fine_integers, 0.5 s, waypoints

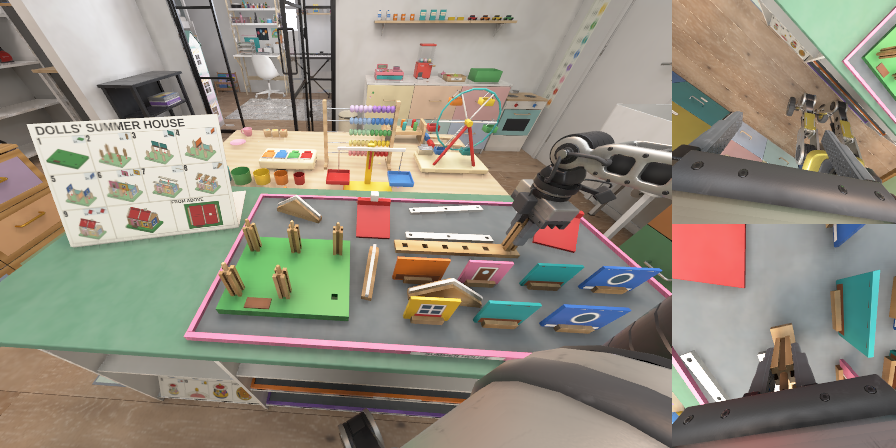R 277 -581 66, 0 0 -100, -88 47 0, 21. L 243 322 318, 0 0 -100, 0 -100 0, 110. Base. Head -25 42. Camera 116 -36 443, 67 -31 -67, -42 -91 0
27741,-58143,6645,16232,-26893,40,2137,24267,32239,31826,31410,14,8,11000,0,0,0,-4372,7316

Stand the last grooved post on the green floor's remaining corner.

27744,-58101,11870,16226,-26896,38,0,24258,32252,31824,31409,15,10,11000,-1,1,4,-4370,7316
